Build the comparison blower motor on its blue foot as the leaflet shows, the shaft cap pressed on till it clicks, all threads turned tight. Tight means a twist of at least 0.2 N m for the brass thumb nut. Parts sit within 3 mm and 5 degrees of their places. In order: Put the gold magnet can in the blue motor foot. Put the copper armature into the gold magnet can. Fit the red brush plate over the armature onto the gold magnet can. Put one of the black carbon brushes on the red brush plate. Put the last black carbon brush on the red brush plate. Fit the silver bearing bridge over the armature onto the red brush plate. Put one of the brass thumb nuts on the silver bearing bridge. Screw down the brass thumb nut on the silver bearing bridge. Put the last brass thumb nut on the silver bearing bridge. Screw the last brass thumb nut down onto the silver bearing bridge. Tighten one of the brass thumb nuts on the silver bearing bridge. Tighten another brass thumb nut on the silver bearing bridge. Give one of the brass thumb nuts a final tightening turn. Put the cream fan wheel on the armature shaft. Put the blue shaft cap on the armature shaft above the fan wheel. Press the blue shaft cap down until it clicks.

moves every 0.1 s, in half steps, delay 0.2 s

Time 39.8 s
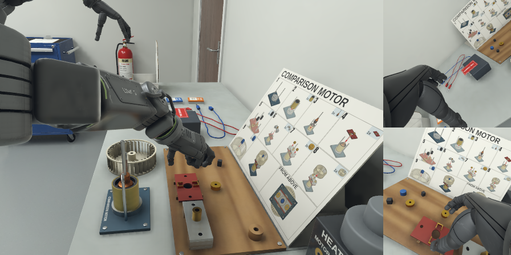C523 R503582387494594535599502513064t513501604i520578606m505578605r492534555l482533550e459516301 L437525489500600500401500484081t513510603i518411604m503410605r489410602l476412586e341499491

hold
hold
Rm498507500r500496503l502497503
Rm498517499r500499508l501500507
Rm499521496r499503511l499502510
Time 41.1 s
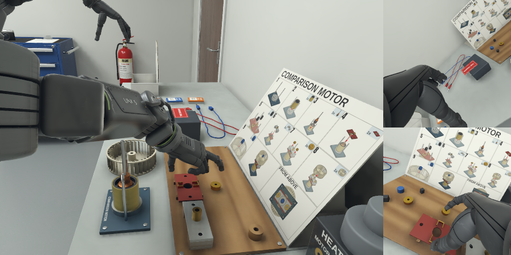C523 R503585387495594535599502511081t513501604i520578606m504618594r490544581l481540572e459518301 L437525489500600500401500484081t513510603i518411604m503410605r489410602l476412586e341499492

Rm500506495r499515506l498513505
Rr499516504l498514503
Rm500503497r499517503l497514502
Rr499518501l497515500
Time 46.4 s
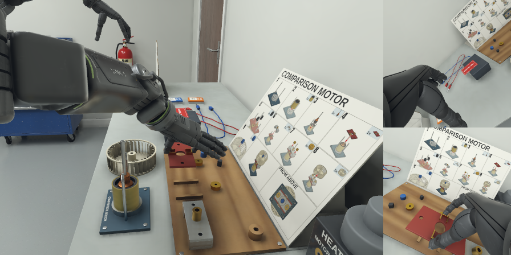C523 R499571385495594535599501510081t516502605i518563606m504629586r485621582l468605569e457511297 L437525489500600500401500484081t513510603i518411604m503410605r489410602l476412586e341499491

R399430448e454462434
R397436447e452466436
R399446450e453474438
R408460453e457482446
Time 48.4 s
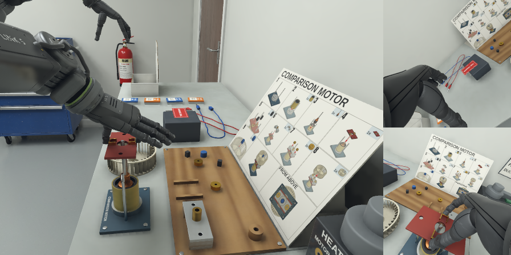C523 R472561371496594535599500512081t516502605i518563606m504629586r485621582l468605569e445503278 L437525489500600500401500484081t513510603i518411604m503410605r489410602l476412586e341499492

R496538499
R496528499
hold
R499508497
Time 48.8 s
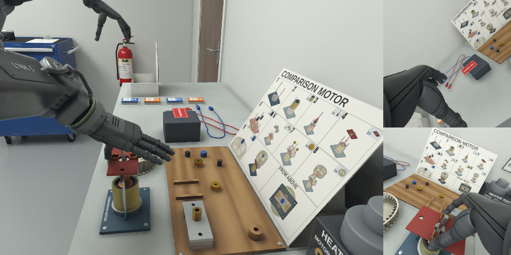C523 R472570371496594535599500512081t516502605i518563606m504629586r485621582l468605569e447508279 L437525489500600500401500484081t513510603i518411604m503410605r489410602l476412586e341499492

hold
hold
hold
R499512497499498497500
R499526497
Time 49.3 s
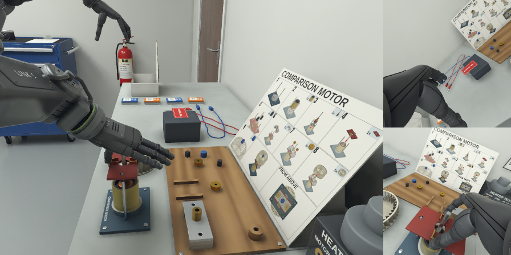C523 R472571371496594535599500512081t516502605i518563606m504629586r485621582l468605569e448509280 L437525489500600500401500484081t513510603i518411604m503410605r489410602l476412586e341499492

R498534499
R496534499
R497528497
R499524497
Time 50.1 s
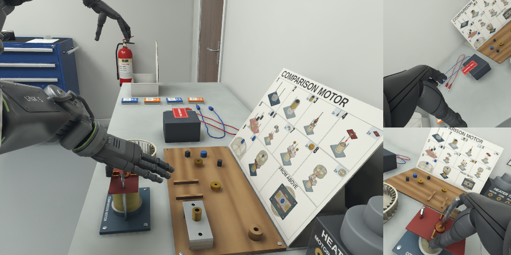C523 R472580370497594534599499513081t516502605i518563606m504629586r485621582l468605569e450514280 L437525489500600500401500484081t513510603i518411604m503410605r489410602l476412586e341499492

hold
hold
hold
hold
hold
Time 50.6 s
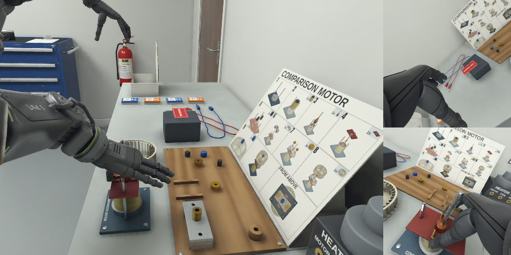C523 R472582370497594534599499513081t516502605i518563606m504629586r485621582l468605569e450516281 L437525489500600500401500484081t513510603i518411604m503410605r489410602l476412586e341499492

Rt491489497i500507500
Rt491490498i500509500
Ri499509500
Ri500509500
Ri500509499
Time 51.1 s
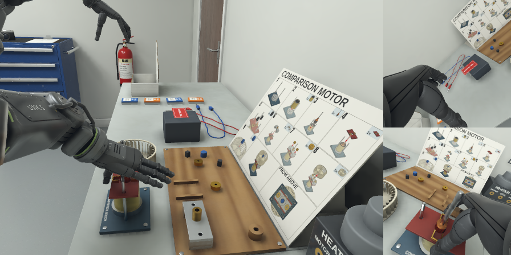C523 R472582370497594534599499513081t509494604i518569606m504629586r485621582l468605569e450516281 L437525489500600500401500484081t513510603i518411604m503410605r489410602l476412586e341499492

hold
hold
hold
hold
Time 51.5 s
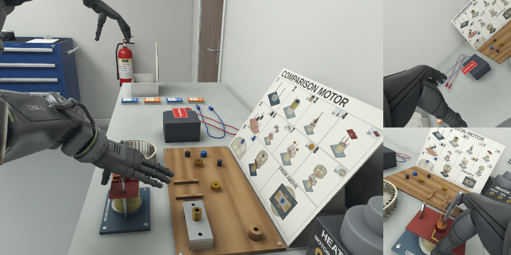C523 R472582370497594534599499513081t507492603i518579606m504629586r485621582l468605569e450516281 L437525489500600500401500484081t513510603i518411604m503410605r489410602l476412586e341499492

R498476499e497480501
R498452499e492466498
R498428499e485450493
R499416497e480446489
R499408497
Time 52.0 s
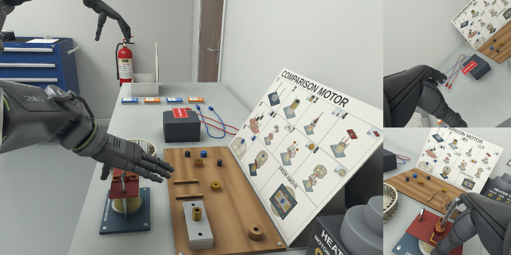C523 R472578371497594534599499513081t507492603i518580605m504629586r485621582l468605569e450514281 L437525489500600500401500484081t513510603i518411604m503410605r489410602l476412586e341499492

R499408497
R496418499
R496434499
R498458499
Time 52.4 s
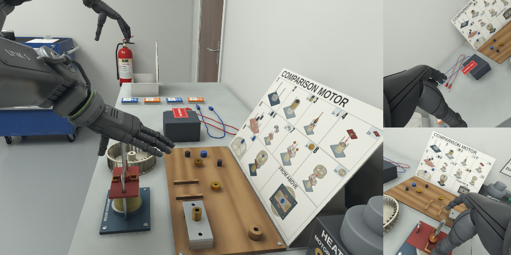C523 R472563370497594534599499512081t507492603i518580605m504629586r485621582l468605569e446505279 L437525489500600500401500484081t513510603i518411604m503410605r489410602l476412586e341499492

hold
R499492497
hold
hold
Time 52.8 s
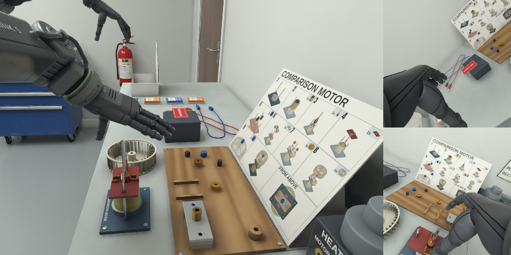C523 R472557371497594534599499513081t507492603i518580605m504629586r485621582l468605569e444501278 L437525489500600500401500484081t513510603i518411604m503410605r489410602l476412586e341499492

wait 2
Ri500501500m500499501
Rt501499500i499503500m499484512r500493507l500499501
Rt503499500i497506500m499440518r501461519l503484514
Rt505498500i496507499m501415491r504424505l510448515
Ri496506498m502428467r506424471l514431490
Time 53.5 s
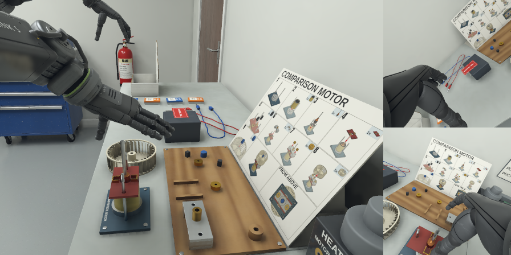C523 R472557370497594534599499513081t508492603i517581605m503625589r486620583l468605570e444501278 L437525489500600500401500484081t513510603i518411604m503410605r489410602l476412586e341499492

Rm503465463r505451458l511447468
Rl505477468
Rm500498494r500498489
Rm500500495r500500495l501500495
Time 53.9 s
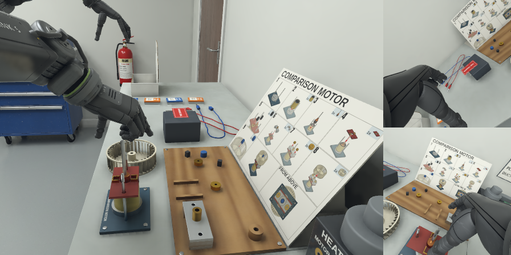C523 R472557370497594534599499513060t512490603i513587605m505538571r491536569l481536568e444501278 L437525489500600500401500484081t513510603i518411604m503410605r489410602l476412586e341499492

R500490500496496499500t500505501i500494500m500500496r500501496l500500496
R505470504488486498500t500510501i500488500
R513460513480476496500t500515501i500488500r500500499e498460525
R522464524474470496500t500513500i500489500
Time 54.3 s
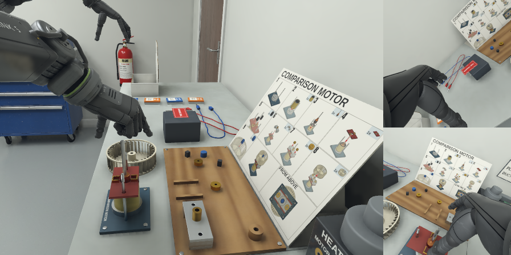C523 R472556370497594534599499513058t513491604i513586605m505537563r491534557l482533552e444501278 L437525489500600500401500484081t513510603i518411604m503410605r489410602l476412586e341499492

R534484537473466493500t500511500i500487500
R546508547471466491500t500512500i500487500
R556528554472464489500t500512500i500488500
R559538557473464487500t500510500i500495500
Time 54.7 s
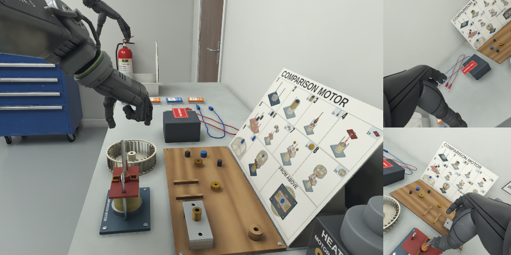C523 R475551374495598520596499528034t513506604i513569605m505537562r491534556l482533550e445495283 L436525489500600500401500484081t513510603i518411604m503410605r489410602l476412586e341499492

R561540558473464485500t500501500i500499500
R561542558474464483500t501510498i502487497m500500499r500500499l500500499e533510586
R558542559474466483500t500501500i500498500m500500501r501500500l501500500
R559542557477466482500t500506499i500495499m500500501r500500499
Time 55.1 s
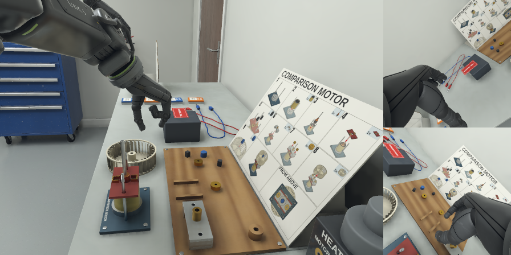C523 R485557382498600503588500547018t513518605i513559605m505537562r491534556l482533550e451495297 L437525489500600500401500484081t513510603i518411604m503410605r489410602l476412586e341499492

R558544559477464480500t501520494i502484494m500500498r500500498l500500499
R561544558478464478500t499500501i499503501m500500499r499500500l500500501
R559544557478464476500t500495501r500500501
R559544557481464475500m500500501l500500501
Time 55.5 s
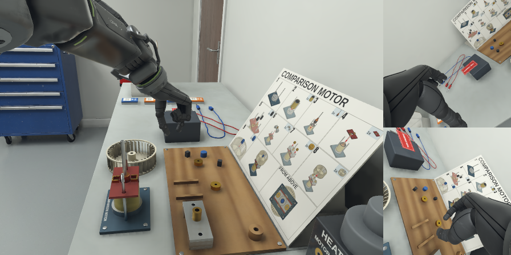C523 R495563392508599489577500564005t513526603i514550603m505537562r492534555l482533550e456498311 L437525489500600500401500484081t513510603i518411604m503410605r489410602l476412586e341499492

R559544557481464475500m500500501e515554570
R560544555483464474500e514560568
R560544555483464474500
R558544555486464472500
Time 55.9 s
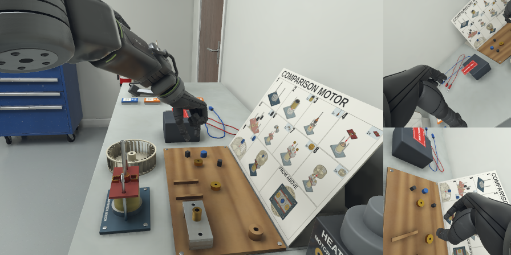C523 R506571402524595480562500578013t513521604i513557606m505537562r492534556l482533550e459505323 L437525489500600500401500484081t513510603i518411604m503410605r489410602l476412586e341499491

R558544555487464470500
R558544555488464471500
R550546546490466472500e495568555
R537546533492470474500e495570534
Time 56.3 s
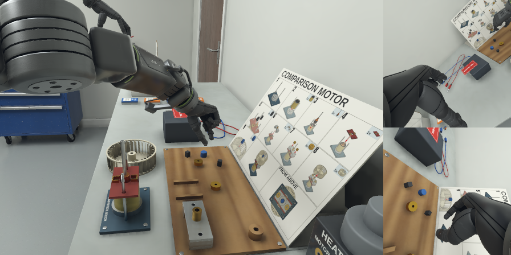C523 R517578411541588479545501589013t513521604i512557606m505537562r492534556l482533550e460514334 L437525489500600500401500484081t513510603i518411604m503410605r489410602l476412586e341499491

R522540518496478480500e501558517
Re499540504
R502510501500494494500
hold
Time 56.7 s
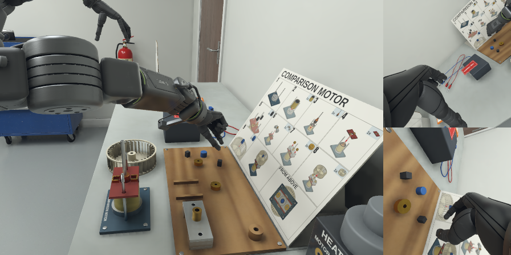C523 R525585418557580482529501596013t513521604i512557606m505537562r492534556l482533550e459524341 L437525489500600500401500484081t513510603i518411604m503410605r489410602l476412586e341499491

hold
hold
R497518497
R497538497
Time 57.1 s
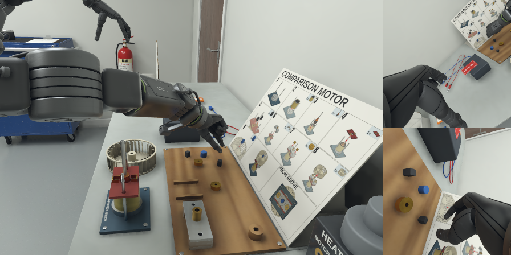C523 R525587418559579484526500597013t513521604i512557606m505537562r492534556l482533550e459527341 L437525489500600500401500484081t513510603i518411604m503410605r489410602l476412586e341499491

R497550497e496548507
R497550497e495558503
R496542499e493552502
R497532497e494538504
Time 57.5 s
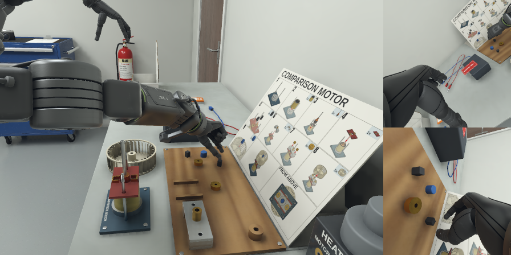C523 R525593418559579484526500597013t513521604i512557606m505537562r492534556l482533550e459530342 L437525489500600500401500484081t513510603i518411604m503410605r489410602l476412586e341499491

Re496522505
R497508497
hold
hold
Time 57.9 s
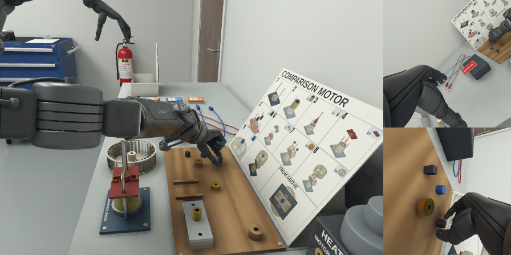C523 R525598418559579484526500597013t513521604i512557606m505537562r492534556l482533550e458537342 L437525489500600500401500484081t513510603i518411604m503410605r489410602l476412586e341499491

hold
Rt500502501i500496500
Rt500504500i501494500
Rt500505500i501494500
Rt500505500i501494500
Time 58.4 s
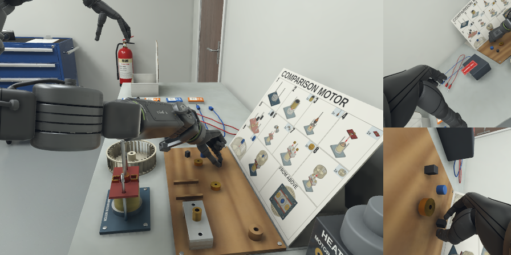C523 R525598418559579484526500597013t513521604i512557606m505537562r492534556l482533550e458538342 L437525489500600500401500484081t513510603i518411604m503410605r489410602l476412586e341499491

Rt499504500i500494500
Rt499504500i500494500
Rt500501500
Rt501505498i501494497m500500499r500500499l500500499
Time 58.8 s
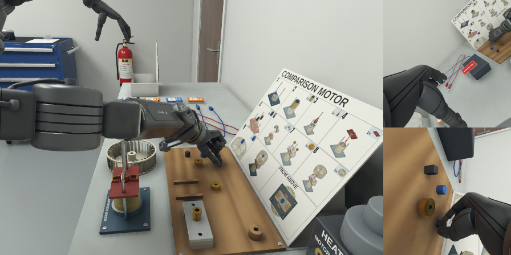C523 R525598418559579484526500597004t513526605i513549606m505537562r492534556l482533550e458538342 L437525489500600500401500484081t513510603i518411604m503410605r489410602l476412586e341499491

Rt502510497i502490496m500500497r500500497l501500498
hold
R497496497t501511497m500500497l501500498
R497478497m500500497r500500498l501500498
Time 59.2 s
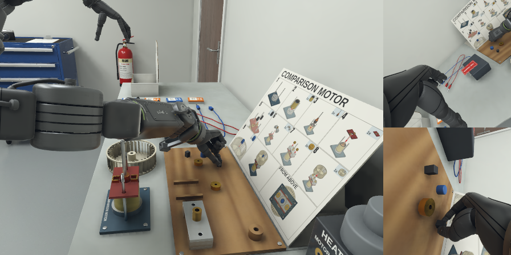C523 R525598418559579484526500597002t513527604i514547605m505537561r492534554l482533549e458538342 L437525489500600500401500484081t513510603i518411604m503410605r489410602l476412586e341499491

R494458494r500500498
R478436482500496500500
R461424466500494500500m500500497r500500498l500500498
R440418451500490500500
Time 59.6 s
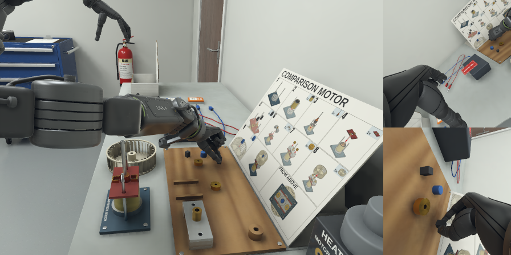C523 R525594418559579484526500597002t513527604i514547606m505537557r492533552l483533547e459536341 L437525489500600500401500484081t513510603i518411604m503410605r489410602l476412586e341499491

R428414438500490500500
R421412434500488500500m500500498r500501498l500500498
R417414433500488500500e498436398
R417414433499488502500e491434406
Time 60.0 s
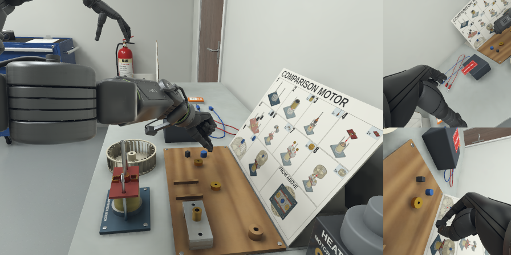C523 R515581411561579487521500598002t513527604i514547606m505537555r492533550l482533545e462527327 L437525489500600500401500484081t513510603i518411604m503410605r489410602l476412586e341499491

R417414433499490502500t502510497m500501499r499501499l500501499e484436408
R417414431499490502500e477436415
R417414433499488502500
R417414431499488502500
